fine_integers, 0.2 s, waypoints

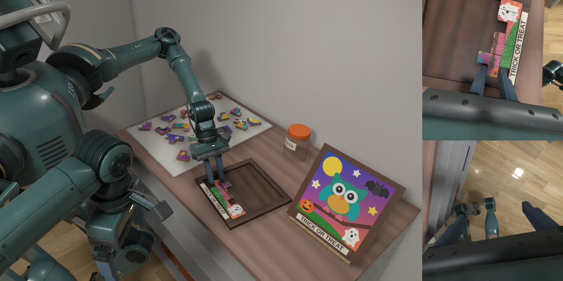R 354 -219 251, 0 0 -100, 0 -100 0, 110. L 435 207 31, 29 -36 -89, -77 -64 1, 25. Base. Camera 566 -532 756, -15 78 -61, 98 20 1
35413,-21914,25050,-31401,7,-2,11000,43549,20746,3075,25997,-12074,6217,2506,0,0,0

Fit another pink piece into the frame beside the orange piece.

35394,-21922,25056,-31399,7,-6,11000,43211,21379,4579,26134,-12014,6171,5406,8,-1,-2
